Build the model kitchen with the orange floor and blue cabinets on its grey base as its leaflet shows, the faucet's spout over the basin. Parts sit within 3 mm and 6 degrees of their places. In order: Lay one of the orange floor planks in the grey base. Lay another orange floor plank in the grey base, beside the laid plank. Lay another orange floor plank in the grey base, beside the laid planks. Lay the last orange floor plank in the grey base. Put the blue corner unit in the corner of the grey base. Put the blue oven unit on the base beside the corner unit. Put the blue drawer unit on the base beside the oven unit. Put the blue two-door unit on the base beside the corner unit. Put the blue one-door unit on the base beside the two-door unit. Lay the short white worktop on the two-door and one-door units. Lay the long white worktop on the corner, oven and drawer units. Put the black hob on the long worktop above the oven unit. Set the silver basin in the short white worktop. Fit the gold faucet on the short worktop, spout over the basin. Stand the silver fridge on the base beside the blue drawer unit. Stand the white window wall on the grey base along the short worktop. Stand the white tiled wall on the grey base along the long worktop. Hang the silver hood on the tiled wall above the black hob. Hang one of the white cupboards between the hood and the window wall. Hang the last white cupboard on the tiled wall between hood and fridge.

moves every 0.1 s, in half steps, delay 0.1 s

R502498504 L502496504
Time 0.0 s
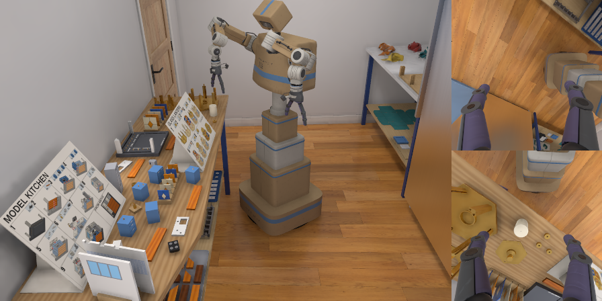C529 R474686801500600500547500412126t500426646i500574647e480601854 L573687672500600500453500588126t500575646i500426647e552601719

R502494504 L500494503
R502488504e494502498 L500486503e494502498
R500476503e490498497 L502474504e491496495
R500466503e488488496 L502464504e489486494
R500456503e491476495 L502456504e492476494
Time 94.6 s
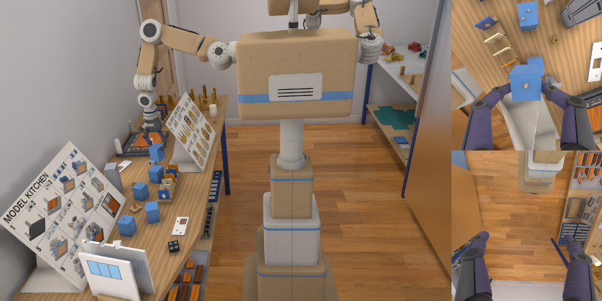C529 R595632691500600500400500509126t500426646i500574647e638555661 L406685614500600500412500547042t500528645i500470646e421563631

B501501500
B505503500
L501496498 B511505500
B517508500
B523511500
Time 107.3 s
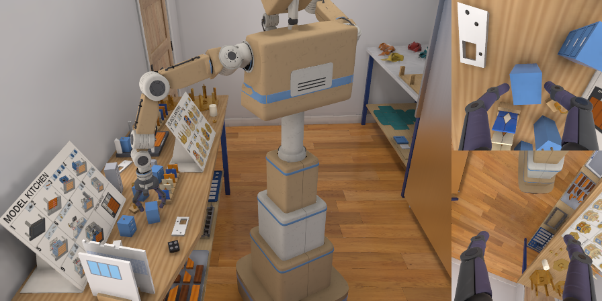C529 R548632715500600500408500460126t500426646i500574647e601555709 L407717546500600500402500481060t500539646i500462646e429594559

Lt500488500i500512500
Lt500488500
Lt500497500i500504500
Lt500492498i500514497
Lt500483495i500526492
Lt500478492i500532488
Li500530489
Lt500477492i500532488
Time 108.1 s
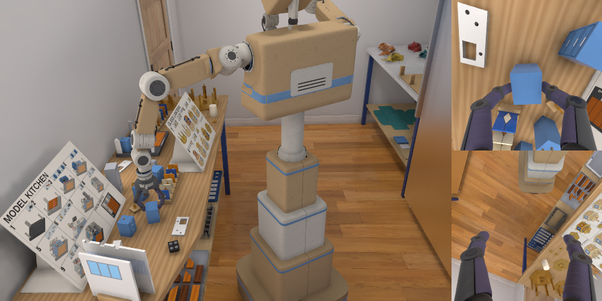C529 R548632715500600500408500460126t500426646i500574647e601555709 L407717546500600500402500481042t500529646i500471646e429594559

Li500533488
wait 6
L503484497
L503470500
L501450511500502500500
L503432525500504500500
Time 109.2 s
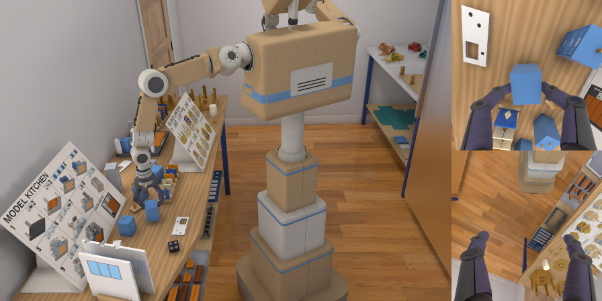C529 R548632715500600500408500460126t500426646i500574647e601555709 L407713546500600500402500481042t500529645i500471646e428592560

L504414547500506500500
L508408557500506500500
L510420549500506500500
L508442532
L506468512
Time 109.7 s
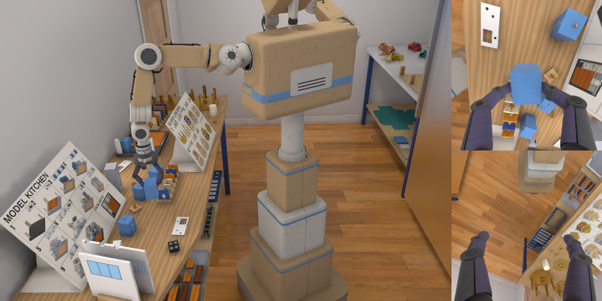C529 R548632715500600500408500460126t500426646i500574647e601555709 L407693557499600500401499486042t500529645i500471646e424572572

L503488503
hold
hold
hold
hold
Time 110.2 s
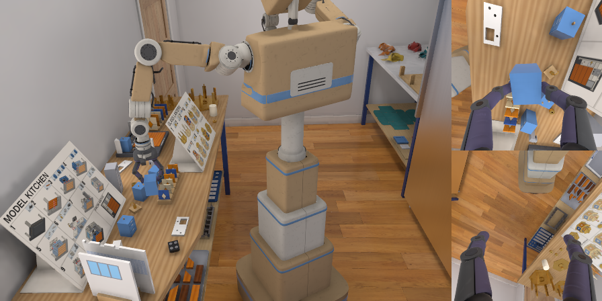C529 R548632715500600500408500460126t500426646i500574647e601555709 L407691558499600500401499486042t500529645i500471646e425569574

hold
hold
L503496500
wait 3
L504496498 B502501497
B507505488
